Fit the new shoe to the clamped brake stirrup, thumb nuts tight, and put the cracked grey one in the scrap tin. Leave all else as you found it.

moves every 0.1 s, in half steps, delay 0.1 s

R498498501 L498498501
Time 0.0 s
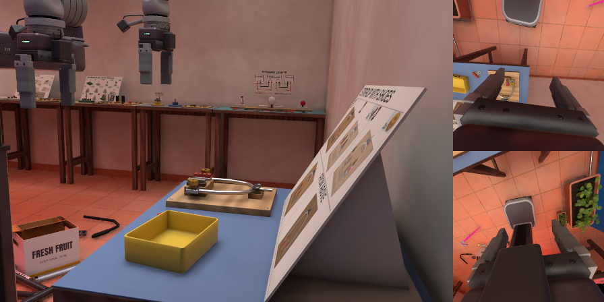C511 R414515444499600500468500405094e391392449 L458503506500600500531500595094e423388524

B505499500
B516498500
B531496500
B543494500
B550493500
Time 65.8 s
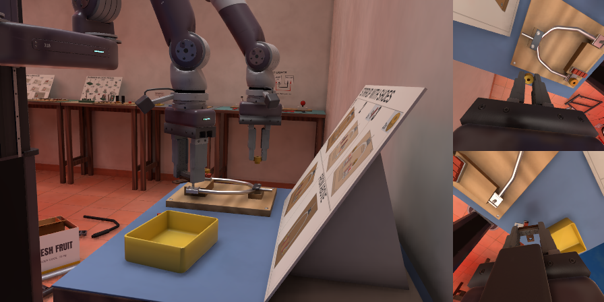C511 R484546426500600500561500421041e449429430 L522544477500600500400500499018e479436498

R495500398500560500500
R494502399500558500500
R495504403497556500500
R494510415497552500500
R496520445497540500500
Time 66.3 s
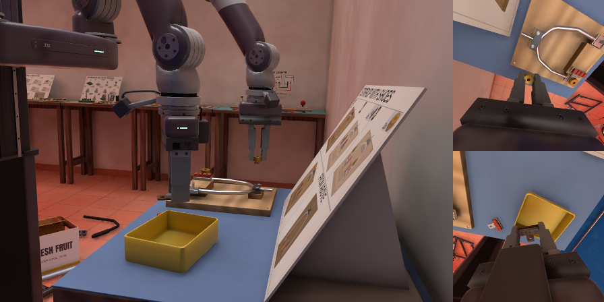C511 R483547400500600500512501401041e447433414 L522544477500600500400500499018e479436498

R496526474499528498500
R499518493499514498500
hold
hold
hold
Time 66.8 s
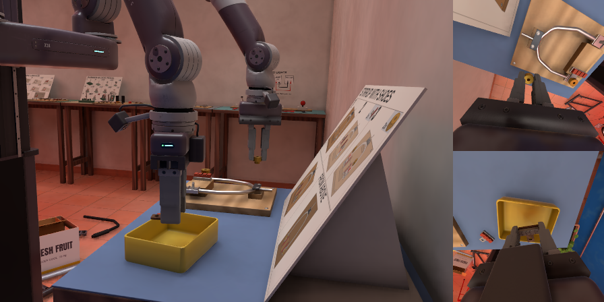C511 R483552395500600500495500400041e447437412 L522544477500600500400500499018e479436498

hold
hold
R500498503
hold
R500498503
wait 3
R498510504
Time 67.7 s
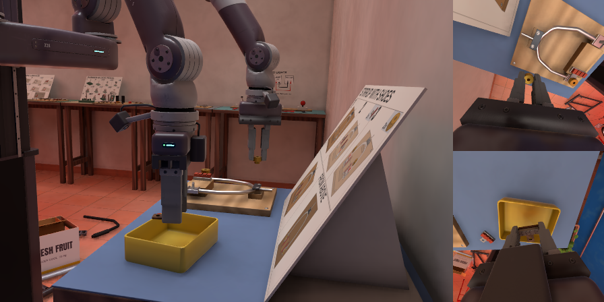C511 R483552395500600500495500400041e447437412 L522544477500600500400500499018e479436498

R501526507
R500542506
R500548503
R497544503
R497532503
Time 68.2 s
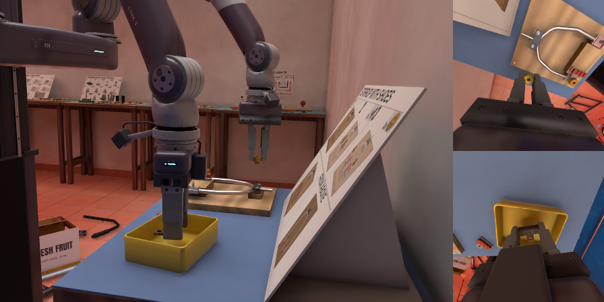C511 R483561396500600500495500400041e448447412 L522544477500600500400500499018e479436498

R498514501
R498502501
hold
hold
R498498501500500500511
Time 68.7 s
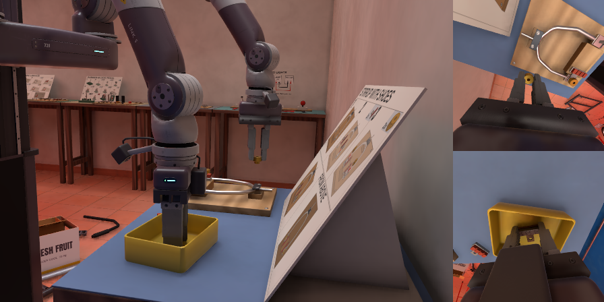C511 R483564396500600500495500400041e448449412 L522544477500600500400500499018e479436498

hold
hold
hold
R498488501
R498470501
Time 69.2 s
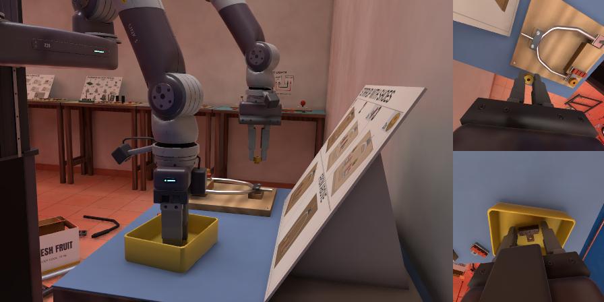C511 R483564396500600500495500400052e448448412 L522544477500600500400500499018e479436498

R497448505500508500500
R495428512500524500500
R488432537500546500500
R480458571500566500500
R473482593501580502500
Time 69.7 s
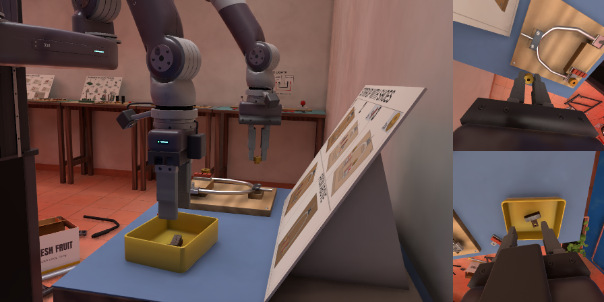C511 R481550403501600499466500406052e447433417 L522544477500600500400500499018e479436498

R472494602501584502500
R472500599503584500500
R473508593503580500500
R477516571503568500500
R486528539502550499500
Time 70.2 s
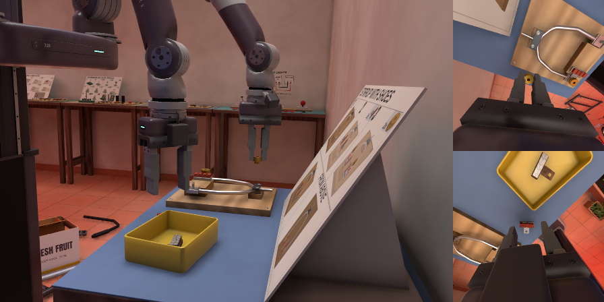C511 R475551426500600499413500452052e448430432 L522544478500600500400500499018e479436498

R493528514500530500500
hold
R498502501502504499500
R498498501502500499500
hold
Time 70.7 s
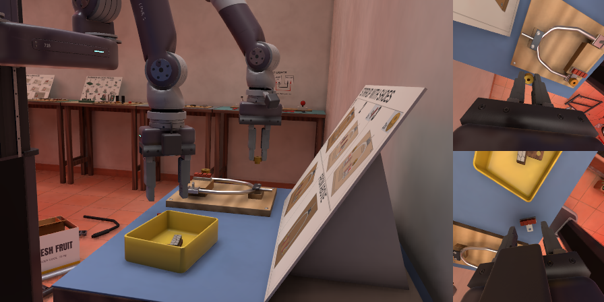C511 R475555428500600500407500464052e449433433 L522544477500600500400500499018e479436498

hold
R499520498500498500504
R500540500
R500548500500498500500
R500542500
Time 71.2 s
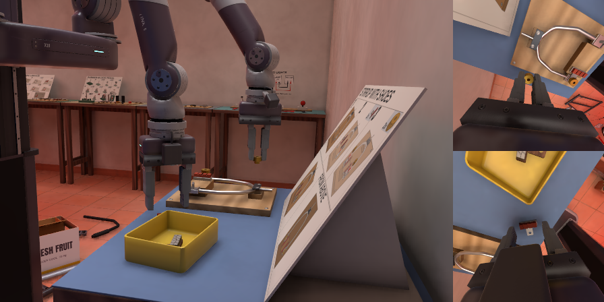C511 R475562428500600500407500463056e450439432 L522544477500600500400500499018e479436498

R497526500
R497510500
hold
hold
R498498501500500500460
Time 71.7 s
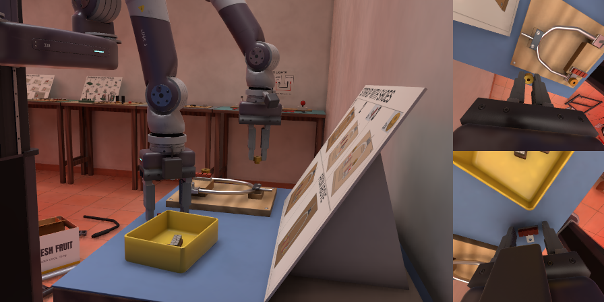C511 R475566428500600500407500463056e451443432 L522544477500600500400500499018e479436498

R498498501500500500460
R498498501500500500460
hold
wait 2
R497478500500496500500
R498458501500488500500
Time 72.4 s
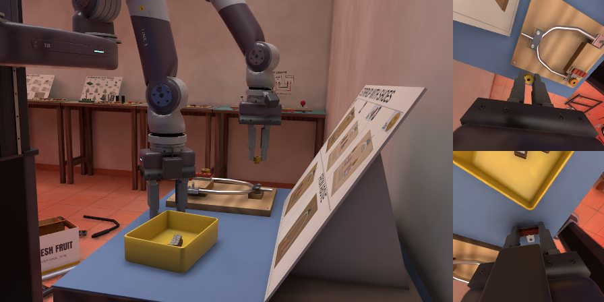C511 R475564428500600500408500462041e451442432 L522544477500600500400500499018e479436498

R498442501500452500500
R498436504500414500500
R503436516498394501500
R508444530498392501500
R515460548498392501500
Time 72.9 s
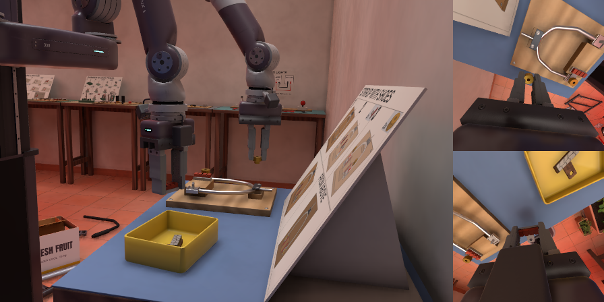C511 R476549431501600500456500410041e448428435 L522544477500600500400500499018e479436498

R517476559500392503500
R520490565500390503500
R520496565500392500500
R520498565502392499500
R518498566500392500500
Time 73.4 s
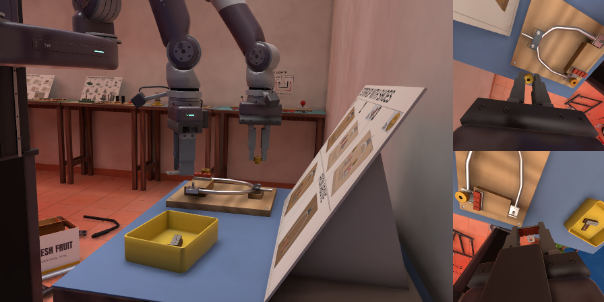C511 R482546447500600500551500414041e449427446 L522544478500600500400500499018e479436498

R520502565500392500500
R519506561500396500500
R511520543502420499500
R504528523502448499500
R498520507502476499500
